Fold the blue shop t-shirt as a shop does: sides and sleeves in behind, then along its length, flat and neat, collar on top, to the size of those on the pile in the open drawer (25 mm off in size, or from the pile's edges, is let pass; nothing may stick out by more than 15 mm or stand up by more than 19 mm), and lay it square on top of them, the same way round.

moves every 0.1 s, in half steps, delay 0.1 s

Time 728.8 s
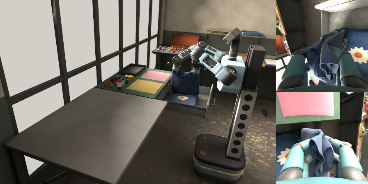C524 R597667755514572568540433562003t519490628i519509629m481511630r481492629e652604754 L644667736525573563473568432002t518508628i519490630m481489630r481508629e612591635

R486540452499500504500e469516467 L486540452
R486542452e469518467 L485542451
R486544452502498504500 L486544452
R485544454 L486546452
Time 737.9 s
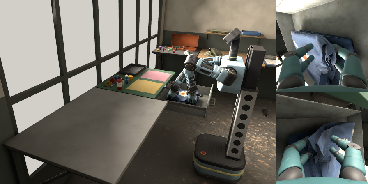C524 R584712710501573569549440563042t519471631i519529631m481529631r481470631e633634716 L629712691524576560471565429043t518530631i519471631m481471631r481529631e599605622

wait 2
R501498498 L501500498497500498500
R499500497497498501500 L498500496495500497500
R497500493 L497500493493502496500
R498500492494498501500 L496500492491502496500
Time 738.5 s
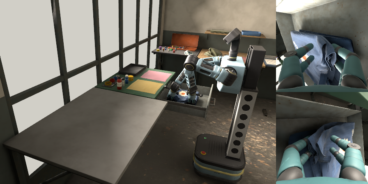C524 R584712709501573568548440564042t519471631i519529631m481529631r481470631e633634716 L629712691525577559472564428043t518530631i519471631m481471631r481529631e598605621

R497498491493498503500 L497500491489500495500
R497498491492496502500 L495500489488500497500
R497498491492496502500 L495498489487500498500
R496498488490496500500 L495498489487500501500
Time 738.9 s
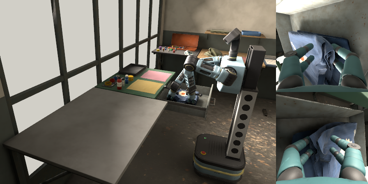C524 R583712708499575566548443566042t519471631i519529631m481529631r481470631e633634717 L628712689527580554473560425043t518530631i519471631m481471631r481529631e598605619

R496498488487496501500 L495498489486502503500
R496498488486496500500 L495498487487502505500
R496496488484496499500 L493496488487502505500
R496494488484496499500 L495496487484502506500
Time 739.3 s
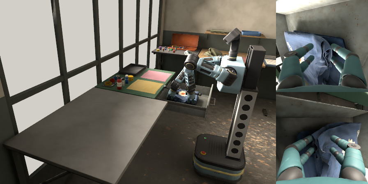C524 R582712706498580561546447571042t519471631i519529631m481529631r481470631e633633719 L627712687526584548471554421043t518530631i519471631m481471631r481529631e600601622

R496494488481496499500 L495496489484502506500
R497494491481496499500 L496494492484500506500
R499494494482496498500 L496494495486500507500
R501494496482496498500 L497494498486500507500
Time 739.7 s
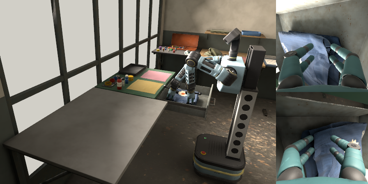C524 R581711704497585553544454577042t519471631i519529631m481529631r481470631e634632722 L626711685524588541469546417043t518530631i519471631m481471631r481529631e603597625

R502494497484496499500 L496492499487500508500
R502492497484496499500 L494492501490502508500
R504492498487498498500 L493492503490502508500e514486515
R503492499487498498500e506502523 L493492503492502509500e511490512
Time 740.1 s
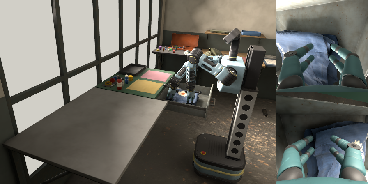C524 R581710703497589545542461582042t519471631i519529631m481529631r481470631e635630726 L625710685520592534467539414043t518530631i519471631m481471631r481529631e607593629

R504492498487498498500 L492492504493500507500e510490509
R504492501489498498500 L493494503494500506500e509492508
Le506496506
R503496499 L500496500498500503500
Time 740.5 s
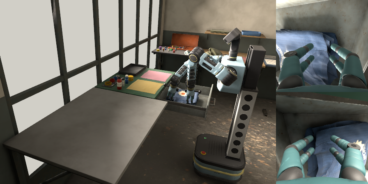C524 R582709703498592539541465584042t519471631i519529631m481529631r481470631e635630730 L624709686517594531466535413043t518530631i519471631m481471631r481529631e609592631

hold
hold
hold
hold
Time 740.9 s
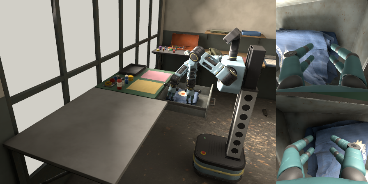C524 R582709703498592538541466585042t519471631i519529631m481529631r481470631e635630730 L623709686516594530465534413043t518530631i519471631m481471631r481529631e610591632

R501500498501500498500 L498502499501500498500
R501502496501500496500 L497502498502500497500
R502504494503502492500 L494504498506500494500
R501504491504502491500 L492504497506498494500
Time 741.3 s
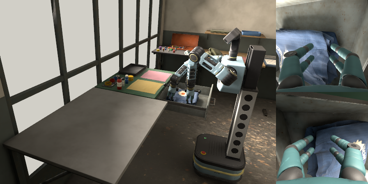C524 R582710702500592539540465584042t519471631i519529631m481529631r481470631e635631728 L623709686517593531466535413043t518530631i519471631m481471631r481529631e608592630

R503504492504502491500 L492504497507498493500
R504504491506500492500 L492506497507498493500
R503504492506500492500 L494506498509500494500
R503506492508502491500 L494508498509500494500
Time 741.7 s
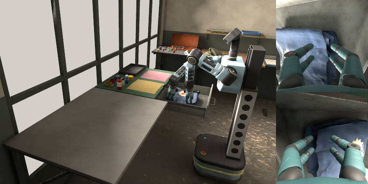C524 R582710701505591541539460583042t519471631i519529631m481529631r481470631e634632724 L622710685521591535468540414043t518530631i519471631m481471631r481529631e604596625

R503508495510502492500 L494510498511500495500
R506510494511502495500 L496512499511498495500
R507510497511500495500 L497514501511498495500
R507510497511500495500 L497514501511498495500
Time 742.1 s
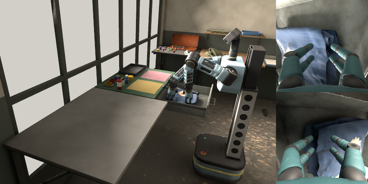C524 R582712700509588546538455581042t519471631i519529631m481529631r481470631e634635719 L621712685523589540470546416043t518530631i519471631m481471631r481529631e600600621

R506508499509500497500 L499512502509500497500
R505506503 L501508503
R506502509 L504504508
R507500514 L505500513
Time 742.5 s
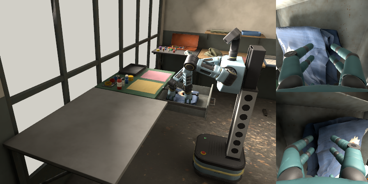C524 R583713701510586549537451579042t519471631i519529631m481529631r481470631e634636717 L620714686525587544470550418043t518530631i519471631m481471631r481529631e598604619

R510498517 L508498517
R510498517 L509498518
R509496516 L509496516
R507494514 L508494513
